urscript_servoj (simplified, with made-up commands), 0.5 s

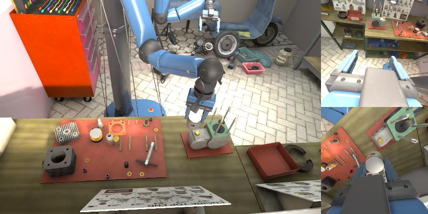R joints 26 29 85 0 -114 -125, 543 -443 242, 0 0 -100, 99 16 0, 52. L joints 30 -6 126 63 -111 -68, 408 189 307, 33 -77 -54, -92 -39 0, 94. Torso joints 804. Base. Camera 587 -961 803, -24 65 -72, 90 43 8
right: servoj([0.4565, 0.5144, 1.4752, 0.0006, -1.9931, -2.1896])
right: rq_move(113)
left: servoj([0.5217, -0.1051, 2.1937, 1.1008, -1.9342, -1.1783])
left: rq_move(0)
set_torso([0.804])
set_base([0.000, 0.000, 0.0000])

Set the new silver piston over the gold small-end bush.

right: servoj([0.2991, 0.6738, 1.3632, -0.0026, -1.9995, -2.3258])
right: rq_move(140)
set_base([0.000, 0.000, 0.0001])
